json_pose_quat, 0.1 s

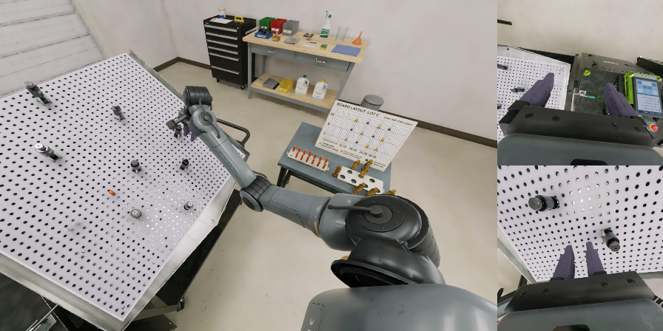R 667 -389 1145, 44 3 -90, 90 0 44, 24. L 384 261 1338, 0 0 -100, 0 100 0, 94. Base. Head -60 52. Camera 198 -65 1611, 31 -53 -79, -86 -51 0
{"right": {"position": [0.667, -0.389, 1.145], "rotation": [0.148, 0.687, 0.691, 0.169], "gripper": 0.024}, "left": {"position": [0.384, 0.261, 1.338], "rotation": [0.000, 0.000, 1.000, 0.000], "gripper": 0.094}, "base": [0.000, 0.000, 0.000], "head": [-1.040, 0.912]}

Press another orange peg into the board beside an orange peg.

{"right": {"position": [0.647, -0.443, 1.119], "rotation": [0.139, 0.692, 0.693, 0.148]}, "head": [-1.038, 0.912]}
